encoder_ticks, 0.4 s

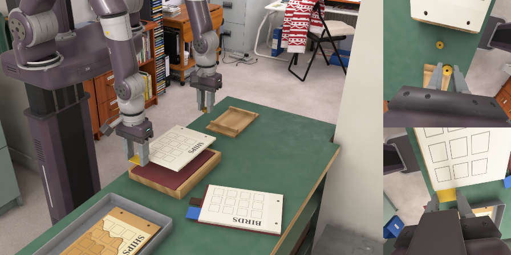R joints -3 32 41 97 3 9 -90, 387 -172 92, 0 1 -100, 100 0 0, 43. L joints -6 29 41 92 0 18 96, 418 151 123, 1 0 -100, -100 -1 -1, 24. Torso joints 857. Base. Camera 1049 -892 747, -48 72 -50, 84 55 -1
2018,2410,2518,3155,2084,2153,1021,43,1980,2373,2514,3095,2046,2249,3146,24,857,0,0,2048

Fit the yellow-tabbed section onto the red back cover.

2054,2421,2529,3143,2081,2141,988,33,1870,2411,2481,3074,2051,2265,3251,0,859,0,0,2048
